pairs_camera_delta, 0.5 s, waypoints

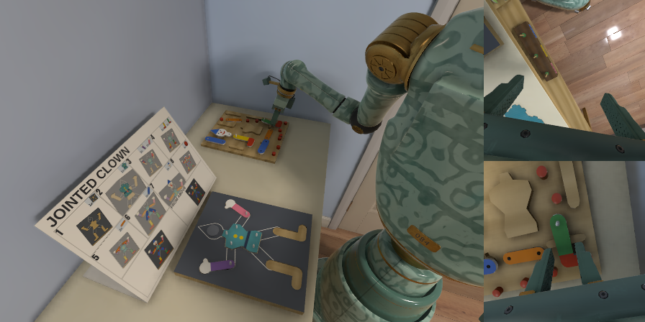R 135 -174 987, -21 66 72, 33 -65 69, 31. L 212 307 297, -1 72 69, 53 59 -61, 110. Base. Camera 603, 1 -72 -69

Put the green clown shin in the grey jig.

R: position x=-3 y=+9 z=+11 rotation rx=+0.4 ry=+0.0 rz=+0.6 | L: position x=+0 y=+0 z=+0 | base forward=+0 left=+0 turn_left=+0.0
